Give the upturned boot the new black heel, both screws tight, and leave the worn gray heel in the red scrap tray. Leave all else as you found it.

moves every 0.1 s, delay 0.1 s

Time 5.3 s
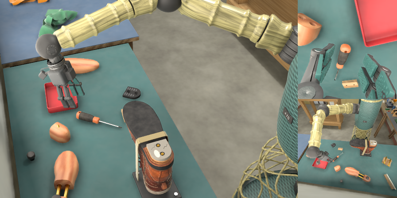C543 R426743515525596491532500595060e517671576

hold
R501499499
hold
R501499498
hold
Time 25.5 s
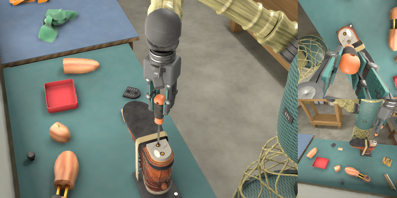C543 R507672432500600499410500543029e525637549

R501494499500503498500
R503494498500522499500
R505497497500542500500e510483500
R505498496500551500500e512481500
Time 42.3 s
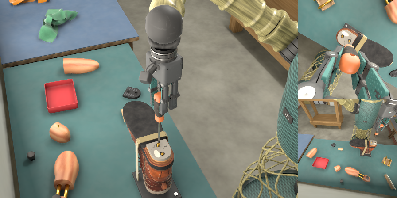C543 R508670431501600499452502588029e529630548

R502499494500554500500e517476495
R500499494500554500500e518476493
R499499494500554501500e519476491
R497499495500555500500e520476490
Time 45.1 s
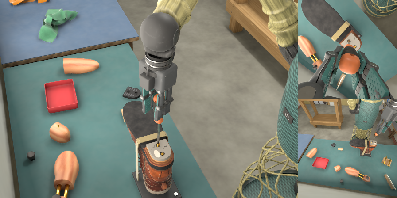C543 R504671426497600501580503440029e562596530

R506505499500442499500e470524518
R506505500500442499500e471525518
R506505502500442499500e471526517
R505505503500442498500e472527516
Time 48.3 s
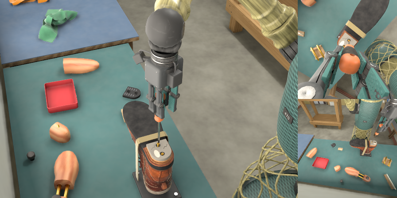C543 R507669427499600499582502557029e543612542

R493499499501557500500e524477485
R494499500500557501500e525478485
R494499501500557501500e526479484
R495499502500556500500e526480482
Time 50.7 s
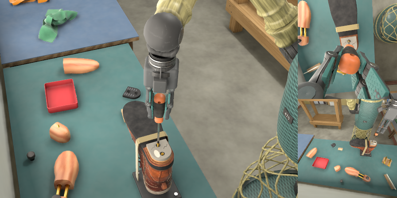C543 R506671426497600500600503502029e553603536

R506504503500442499500e473526516
R505504503500441499500e474528515
R504504504500442498500e475528514
R503504505500444498500e476528512
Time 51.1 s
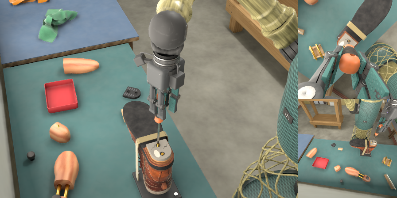C543 R508671427497600499563502577029e543613543

R501504506500445498500e477528512
R500504506500445498500e479528510
R499503506500445499500e480528508
R498503506500446499500e481528506
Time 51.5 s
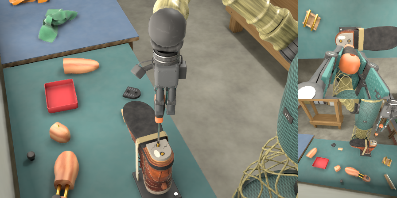C543 R509671430499600499486501599029e534623547

R497503505500447498500e483526504
R496502504500447498500e484525502
R496502503500449499500e485524500
R498502502500467499500
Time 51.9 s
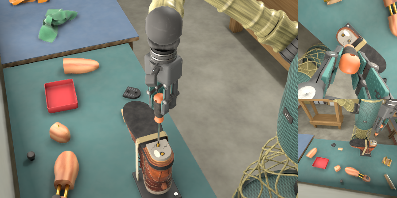C543 R507671432500600500420500560029e527634549

R499502501499487498500
hold
hold
R501497499
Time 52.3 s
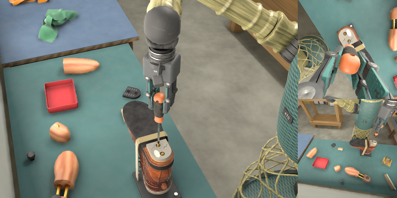C543 R507671432500600499410501543029e525637549

R501493499500503499500
R504492496500521499500
R506495493499541499500e510484497
R506499492500550499500e512482497
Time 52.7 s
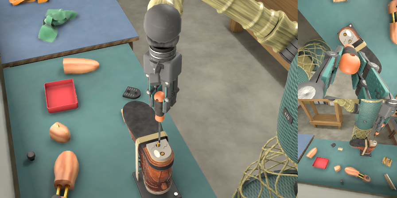C543 R507669432501600499416501555029e527634548

R505500491500551500500e514478495
R504499490500552500500e516476493
R504499489500553500500e517476491
R502499489500554500500e518476489
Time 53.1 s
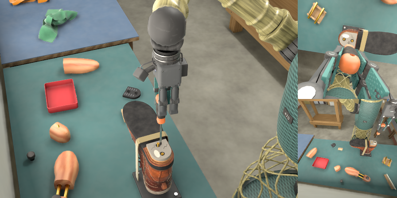C543 R510669427501600498489502599029e533625545

R501500489500555500500e519476487
R500500489501554500500e521476485
R498500490501556500500e522476483
R497500491500557501500e523476483
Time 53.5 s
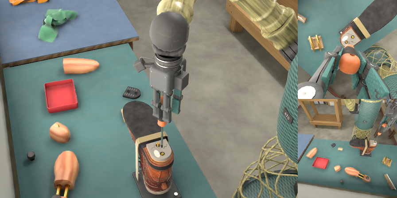C543 R510669422500600499566501575029e541615539

R497500492500557501500e524477482
R496500493500557500500e525478481
R496501494500557500500e526479479
R495501497501556500500e526480480
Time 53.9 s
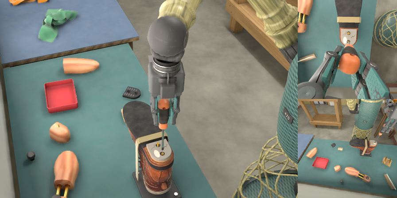C543 R508669419498600499600502507029e551605531

R495501501501556500500e527481481
R495502503500556500500e528482483
R496502505500557501500e529483482
R497501505501546500500e523487485
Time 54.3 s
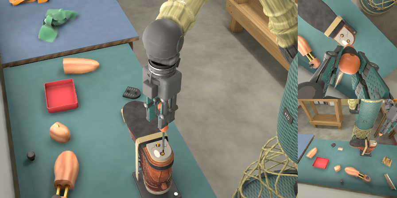C543 R506671419499600501563501422029e563596523

R499500502501524500500e512494491
hold
hold
hold
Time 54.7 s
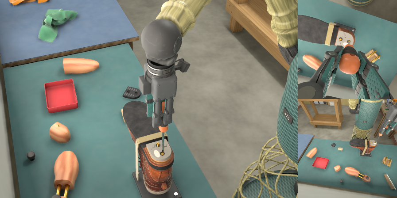C543 R505671420499600502535502406029e569593519

R499501500
R498503501
R499507501
R500509500500499500500
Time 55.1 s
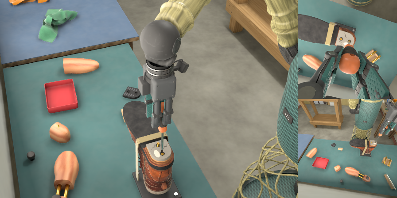C543 R505672420499600502535502406029e569593519

R501506499500491500500
R501505498500481500500
R502505497500465500500
R504505496500452500500e473516516
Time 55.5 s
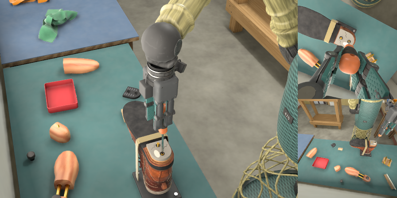C543 R505673420499600501553502416029e567594520

R505505497500446500500e469520518
R505506498500445499500e470521518
R505506500500445499500e471522518
R506506500500445499500e472523517
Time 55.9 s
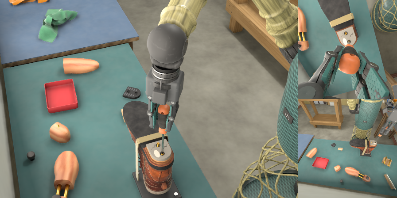C543 R508673418497600501598503480029e556601527

R505506502500444499500e473524516
R505505503500444499500e473524516
R504505504500444499500e474525515
R504505505500445499500e475526513
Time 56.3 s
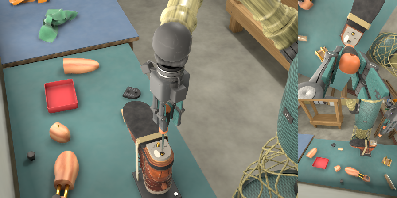C543 R510673419497600499580503560029e545610534

R503505505500445499500e476527512
R502505506500445499500e477528511
R500505506500444499500e478528509
R499505506500444499500e479528508
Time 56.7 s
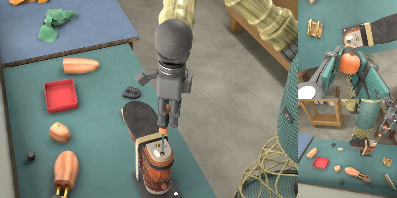C543 R512673421498600498520502598029e536621539

R498505505500446499500e481527506
R497505505500447499500e483526504
R496504504500447499500e483527502
R496504503500449499500e485525501
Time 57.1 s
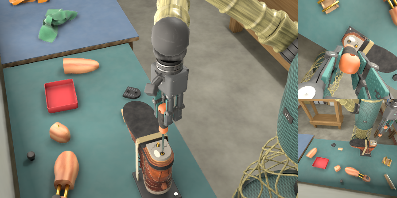C543 R511673424500600499434501575029e528631542

R497504502500465499500
R499504500500485499500
hold
hold
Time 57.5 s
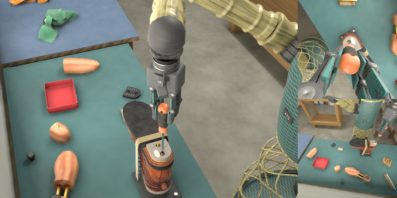C543 R509673425501600499410501543029e525637542

R500499499
R500494499500503499500
R502494498500522499500e506490500
R504496497500542500500e510483501
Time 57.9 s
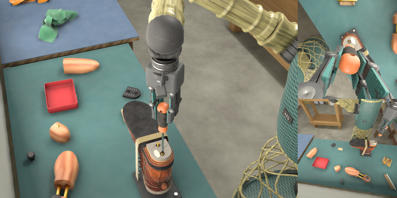C543 R509672424502600499412502548029e525637542

R504498496500551501500e513479500
R504499496500553500500e515477499
R503500495500554500500e517476497
R501499495500554500500e518476495
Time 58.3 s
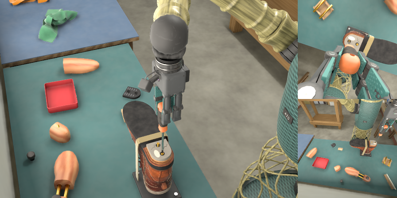C543 R511671423501600498471502596029e530628541

R500499494500554500500e518476493
R499499494500554500500e519476491
R498500494501555500500e521476489
R497500495501556500500e522476488
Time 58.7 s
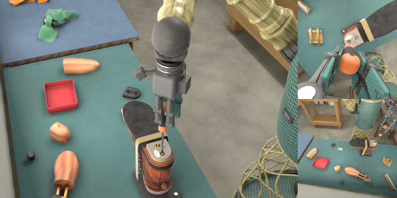C543 R510671420499600498551502586029e538618538

R496499496500556500500e523476487
R495499497500556500500e524477487
R495500499500556500500e525478485
R494499499501557501500e526479484
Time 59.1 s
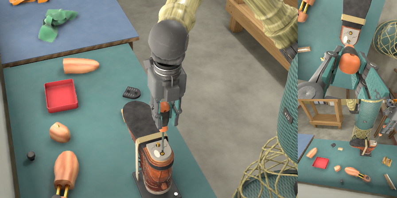C543 R509671418499600499599501517029e548607532

R494499501501557500500
R494499502500556500500
R495500503500557500500e528481482
R496499504501557500500e528483481
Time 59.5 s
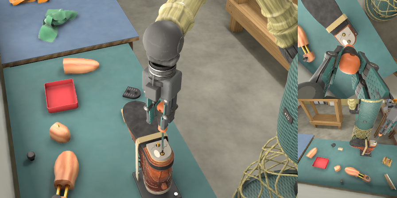C543 R506671419499600501577501436029e560599525

R496499505501556500500e529484480
R498500506501557500500e531485480
R500500506501557500500e532486479
R500499506500557501500e533488477
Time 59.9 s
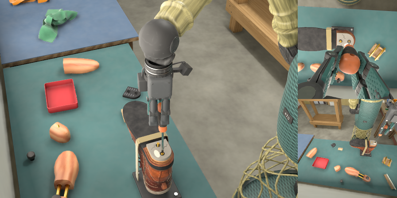C543 R505672421501600502500502400029e572591516

R500499505500543501500e526491482
R501499503500520500500e512496491
R500500501
hold
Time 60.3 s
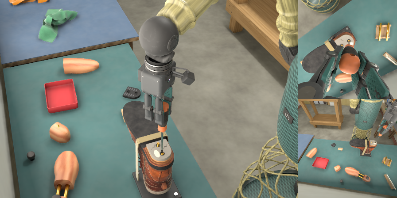C543 R505671423501600501451502413029e583588509

hold
hold
R501499500
R502500500
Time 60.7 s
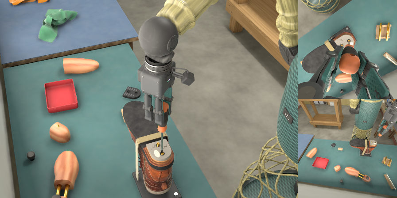C543 R505672423501600501451502413029e583588509

R502503499
R501507499500499500500
R500506499500492500500
R500503498500481500500
